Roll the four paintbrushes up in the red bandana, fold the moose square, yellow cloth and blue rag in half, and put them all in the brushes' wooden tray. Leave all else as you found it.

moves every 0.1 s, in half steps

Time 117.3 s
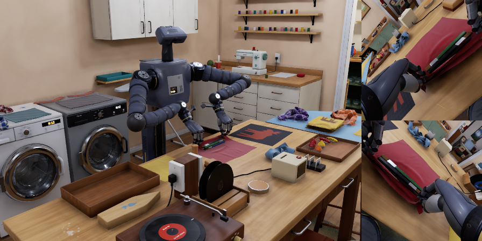C518 R519677697499600501581502441000t513551620i523555626m503556626r487549622l473550609e441632654 L559677732499600501445498583000t516452622i525445626m504448624r487451622l473449609e602613810

R498498502i497481491 L500498502i494518491
R496498504t504509495i498489495m502494496r500505500l499505501 L498498504t501487493i495511494m500501498r500495500l499495501
R494498504t502490502i498502498m501504498r500514501l499513501 L496498508t500507500i498499498m500492500r500490500l498490501
R492498504t502477505i499511500m501510499r500516500l499516500e498494498 L493498510t500520503i501493499m501487501r500485501l499485500
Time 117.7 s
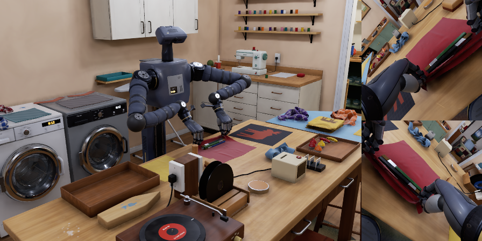C518 R518676698499600501581501441000t513551619i522556625m503558625r487554622l472556610e441632654 L558676733499600501445498583000t516452620i522441626m503446623r487446622l472444610e602613810

R490496507t502474506i498512500m501510500l500510500 L491496510t499523504i499492499m501486502r501490500l500490499
R489494509t501481503r500506499l501507499 L489494509r500492499l501494499
R491496510t500494500i500503500m500502500r500503500 L489496509t499506501i500497501m500497501l501496500
R494496508 L492496508t500501500
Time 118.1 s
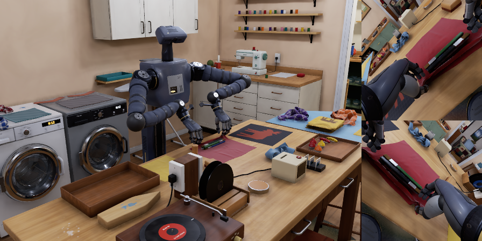C518 R516675699499600501580501441027t515526624i521567625m504567625r487566621l473568609e441631654 L556675735499600501445498583026t515474624i521433625m504433625r487434621l472433609e602614810

R494498508t500501500i500499500 L494498508t500499500i500501500m500501500
R494498506i500499500 L494498506
R496498504t500501500 L494498504
R496498504t500501500 L496498502
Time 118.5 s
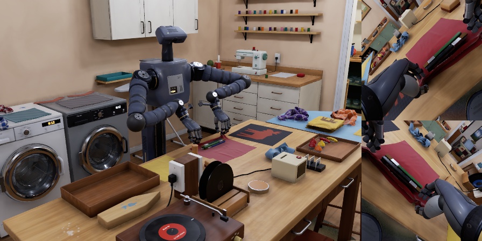C518 R515675700499600501580501441025t515527624i521566625m504567625r487567622l473569609e441632654 L555675736499600501445498583024t515473624i521434625m504434625r487433621l472432610e602614810

L498498502
R500500500
hold
hold
R500500502 L506500500
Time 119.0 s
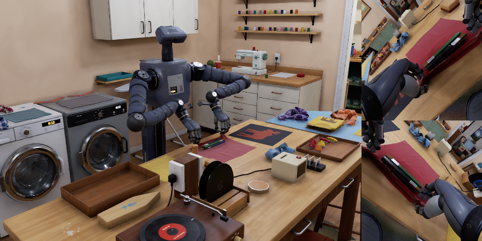C518 R515675701499600501580501441024t515527624i521566625m504567625r487567622l473569609e441632654 L554675737499600501445498583024t515473624i521434625m504434625r487433621l472432610e601614810

L514498503
R500500504 L520496507500502500500
R502500508500502500500 L524494509500504500500
R503500510500504502500 L532494510498506500500
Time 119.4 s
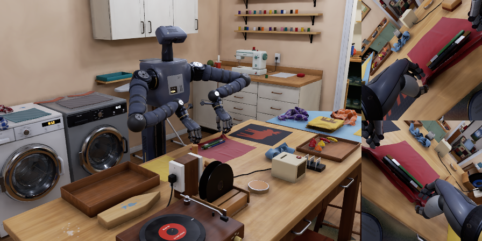C518 R515675702499600501580501440024t515527624i521566625m504567625r487567622l473569609e442633655 L558674738499600501446498584024t515473624i521434625m504434625r487433621l472432610e602612816

R503500512500504502500 L540492510498506500500
R507500518500504500500 L545492512498506498500
R509500523500506500500 L547492515500506498500
R515500527502508502500 L547494515500506500500
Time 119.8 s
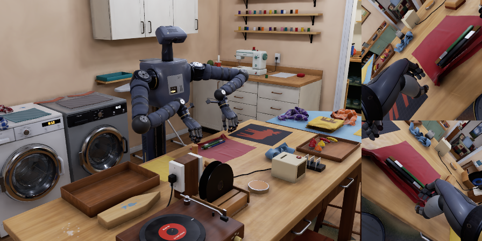C518 R516675705498600501578502437024t515527624i521566625m504567625r487567622l473569609e448636657 L568672741500600501450499587024t515473624i521434625m504434625r487433621l472432610e600606828

R520500531502510502500e555520521 L549494513498504500500
R524502537502514502500e565524528 L545498510500504500500
R528504542502516502500e566528536 L542500510500504500500
R530504542502516502500 L534500508500504500500
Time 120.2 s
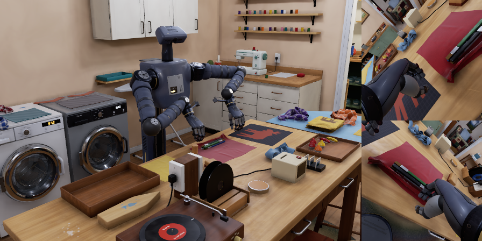C518 R521675714497600503571505430024t515527624i521566625m504567625r487567622l473569609e461641663 L578672743500600500453500588024t515473624i521434625m504434625r487433621l472432610e597602837

R530504542502514502500e562522541 L528500506
R530506542502514502500e573492526 L524500503500502500500
R530508538502512502500e575468516 L522500503
R526512531500508500500e555480517 L514500503
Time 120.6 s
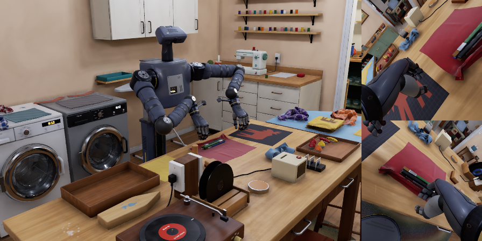C518 R528677723496600505563507423024t515527624i521566625m504567625r487567622l473569609e476641670 L584672744500600500455500589024t515473624i521434625m504434625r487433621l472432610e596601841

R521518525500506500500e531502522 L508500502
R515522513e511508515
R510520503
R510512493
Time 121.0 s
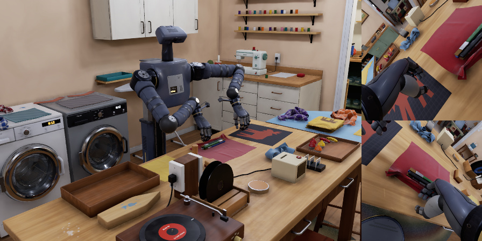C518 R532681726496600505561507421024t515527624i521566625m504567625r487567622l473569609e480641673 L585672745500600500454500589024t515473624i521434625m504434625r487433621l472432610e596601841

R513504487 L498500500500502500500
R511500487 L500500500
R507500490 L500500500
R504502496
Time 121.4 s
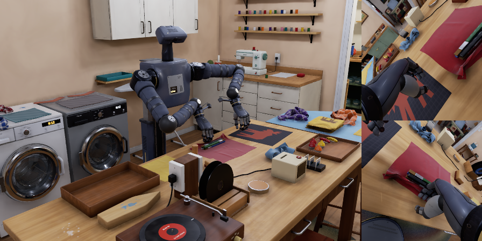C518 R534682724496600505561507421024t515527624i521566625m504567625r487567622l473569609e480640672 L585672745500600500455500589024t515473624i521434625m504434625r487433621l472432610e596601841

R502506500
hold
hold
R496504502
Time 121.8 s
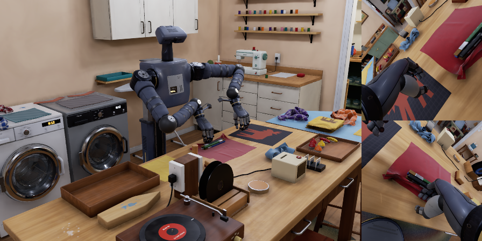C518 R534682723496600505561506421024t515527624i521566625m504567625r487567622l473569609e480641672 L585672744500600500455500589024t515473624i521434625m504434625r487433621l472432610e596601841

R494502506
R489502509
R487504511
R487504513
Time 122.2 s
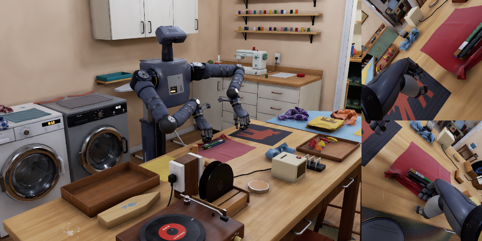C518 R532682725496600505561506421024t515527624i521566625m504567625r487567622l473569609e480641673 L585672745500600500455500589024t515473624i521434625m504434625r487433621l472432610e596601841

R485502515
R485502515
R485504515e504504504
R485504513i500501501e506498502
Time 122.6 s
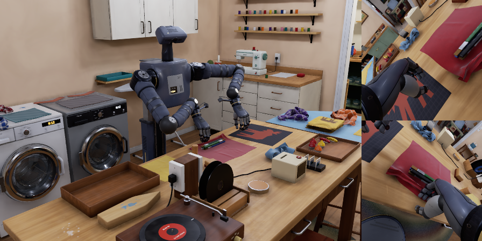C518 R530682728497600505561506421024t515527624i521566625m504567625r487567622l473569609e480643674 L585672745500600500455500589024t515473624i521434625m504434625r487433621l472432610e596601841

R485504513e508496500
R487504511e510492501
R489504509e510490499
R492504508502500502500i500498500e508492498
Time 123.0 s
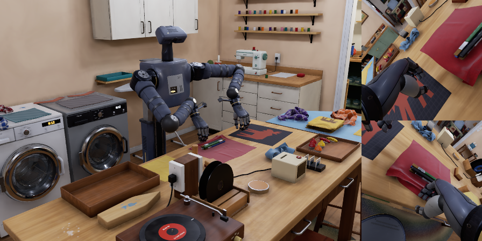C518 R528682730497600505561506421025t515527624i521568626m504567625r487567622l473569609e482641674 L585672744500600500455500589024t515473624i521434625m504434625r487433621l472432610e596601841

R494504506e506496500
R496504504e502498500
Ri500499499
hold
R498504502
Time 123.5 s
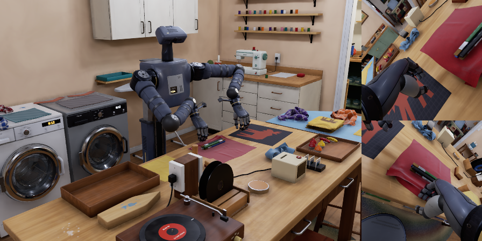C518 R527682731496600505561506421024t515527624i521566625m504567625r487567622l473569609e483640674 L585672745500600500455500589024t515473624i521434625m504434625r487433621l472432610e596601841

Rt500495500i501505500m500504500r500505500l500505500
R498496502t500493500i501508500m500508500r500507500l500507500e508488496
R500488500500500500500i501509500m500508500e518474493
R502478498i500505500m500504500e525462491
